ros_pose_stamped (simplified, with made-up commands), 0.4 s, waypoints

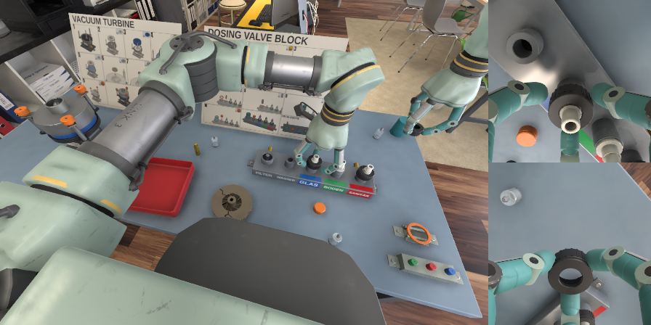R 590 -319 134, -1 0 -100, -98 -20 1, 31, tips 0 -22 145, 20 12 146, -21 13 145. L 465 -84 69, 0 0 -100, 99 -13 0, 44, tips 0 30 147, 26 -15 147, -27 -15 147. Base. Head 14 52. Camera 100 16 490, 59 15 -79, 25 -97 0
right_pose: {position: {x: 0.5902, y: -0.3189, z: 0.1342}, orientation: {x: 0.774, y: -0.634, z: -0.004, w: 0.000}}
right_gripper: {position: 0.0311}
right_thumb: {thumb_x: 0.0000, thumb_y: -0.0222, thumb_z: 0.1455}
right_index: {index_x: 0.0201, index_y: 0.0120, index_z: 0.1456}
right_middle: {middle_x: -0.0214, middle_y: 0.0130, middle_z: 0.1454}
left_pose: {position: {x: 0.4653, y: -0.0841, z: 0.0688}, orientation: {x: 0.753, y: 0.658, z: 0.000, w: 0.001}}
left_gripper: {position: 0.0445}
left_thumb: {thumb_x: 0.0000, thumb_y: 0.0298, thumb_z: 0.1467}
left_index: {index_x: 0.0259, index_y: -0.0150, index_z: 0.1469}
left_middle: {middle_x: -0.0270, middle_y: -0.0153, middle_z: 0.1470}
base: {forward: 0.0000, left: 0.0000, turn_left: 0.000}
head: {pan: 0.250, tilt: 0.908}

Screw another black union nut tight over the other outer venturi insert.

right_pose: {position: {x: 0.5902, y: -0.3189, z: 0.1343}, orientation: {x: 0.774, y: -0.634, z: -0.004, w: 0.000}}
right_gripper: {position: 0.0164}
right_thumb: {thumb_x: 0.0000, thumb_y: -0.0043, thumb_z: 0.1374}
right_index: {index_x: -0.0058, index_y: -0.0013, index_z: 0.1306}
right_middle: {middle_x: 0.0054, middle_y: 0.0004, middle_z: 0.1313}
left_pose: {position: {x: 0.4657, y: -0.0847, z: 0.0693}, orientation: {x: 0.278, y: 0.960, z: 0.002, w: 0.000}}
left_thumb: {thumb_x: 0.0000, thumb_y: 0.0301, thumb_z: 0.1468}
left_index: {index_x: 0.0260, index_y: -0.0151, index_z: 0.1469}
left_middle: {middle_x: -0.0270, middle_y: -0.0154, middle_z: 0.1469}
